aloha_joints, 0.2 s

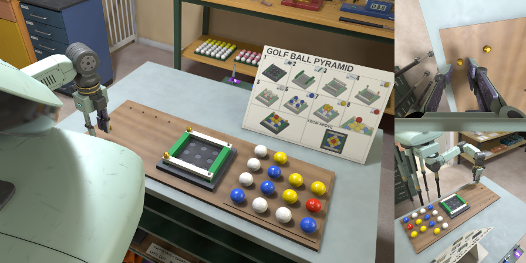R joints -80 103 73 114 71 100 -105, 620 152 72, 0 0 -100, 93 -37 0, 33. Torso joints 593. Base. Camera -50 -296 703, 75 14 -64, 22 -98 4
[-1.399, 1.793, 1.266, 1.982, 1.239, 1.751, -1.836, 0.27, 0.593, 0.000, 0.000, 0.000]

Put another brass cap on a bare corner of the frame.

[-1.400, 1.790, 1.272, 1.986, 1.247, 1.747, -1.836, 0.27, 0.593, 0.000, 0.000, 0.000]
